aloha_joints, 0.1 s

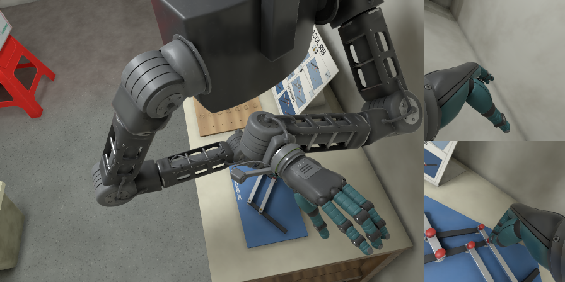R joints -12 37 -72 122 -14 -48 23, 115 14 53, 0 1 -100, 52 86 1, 0, tips 15 43 124, 17 53 126, 7 44 68, -10 41 61. L joints 53 -6 -80 111 -43 -104 65, 446 -154 505, 84 0 -55, -55 0 -84, 96, tips 15 12 123, 21 -106 124, 4 -106 125, -13 -107 122. Torso joints 536. Base. Camera 507 -376 1048, -52 25 -82, 56 82 -11
[0.922, -0.105, -1.405, 1.939, -0.744, -1.810, 1.130, 1.00, 0.015, 0.012, 0.123, 0.021, -0.106, 0.124, 0.004, -0.106, 0.125, -0.013, -0.107, 0.122, -0.215, 0.647, -1.255, 2.136, -0.251, -0.840, 0.395, 0.00, 0.015, 0.043, 0.124, 0.017, 0.053, 0.126, 0.007, 0.044, 0.068, -0.010, 0.041, 0.061, 0.536, 0.000, 0.000, 0.000]

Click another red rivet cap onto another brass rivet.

[0.922, -0.104, -1.404, 1.940, -0.744, -1.811, 1.129, 1.00, 0.015, 0.012, 0.123, 0.021, -0.106, 0.124, 0.004, -0.106, 0.125, -0.013, -0.107, 0.122, -0.217, 0.651, -1.252, 2.111, -0.255, -0.817, 0.401, 0.00, 0.016, 0.050, 0.122, 0.018, 0.045, 0.123, 0.007, 0.044, 0.067, -0.010, 0.042, 0.060, 0.536, 0.000, 0.000, 0.000]
